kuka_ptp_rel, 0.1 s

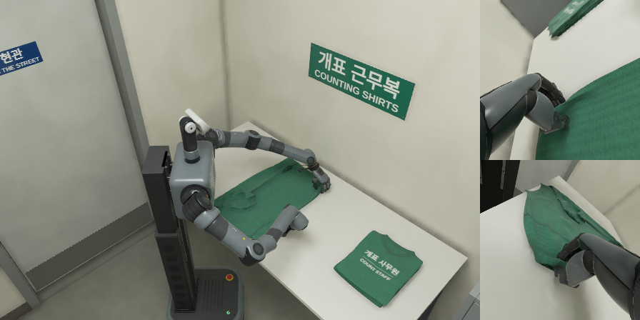R joints 46 31 -65 87 92 -67 -73, 449 10 16, -2 1 -100, -56 83 2, 1, tips 19 44 119, 25 61 123, 6 63 123, -14 62 121. L joints 50 44 -58 46 101 -40 -45, 692 331 16, 0 1 -100, -79 61 1, 24, tips 16 -25 123, 25 -66 124, 6 -65 125, -14 -64 121. Torso joints 733. Base. Camera 310 -1299 1668, -3 75 -65, 100 1 -4

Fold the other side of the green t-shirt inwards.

R: GRIP(0.0)
R: SET_thumb({thumb_x 0.0, thumb_y 1.0, thumb_z -0.4})
L: PTP_REL {A1 -0.14, A2 0.21, A3 -0.03, A4 0.36, A5 -0.05, A6 0.07, A7 0.15}
L: GRIP(12.0)
L: SET_thumb({thumb_x -0.4, thumb_y -2.2, thumb_z 0.0})
L: SET_index({index_x -0.1, index_y 1.2, index_z 0.0})
L: SET_middle({middle_x 0.0, middle_y 1.3, middle_z 0.0})
L: SET_ring({ring_x 0.1, ring_y 1.4, ring_z 0.0})
